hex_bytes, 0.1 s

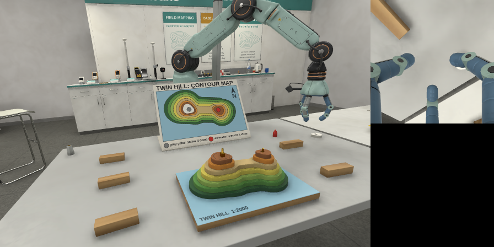R 512 217 742, 0 100 -1, 84 0 54, 56, tips 0 -36 146, 31 18 147, -31 18 146. Base. Camera 1128, -1 28 96, 100 5 0

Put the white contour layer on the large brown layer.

7E192689A80980669F9C0800800800800800800800800800800800800
